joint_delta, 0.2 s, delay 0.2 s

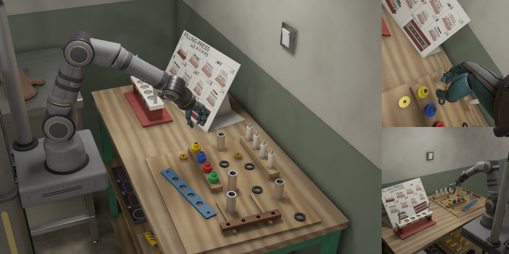R joints 14 13 0 111 43 32 -67, 513 -33 158, 0 0 -100, 93 36 0, 22, tips 13 24 103, 18 57 104, 4 62 105. Torso joints 582. Base. Camera -32 -1399 1085, 30 79 -54, 93 -36 0

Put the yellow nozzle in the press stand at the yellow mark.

R559601566508628438307512t500492502i500506500m500502501 B500500500
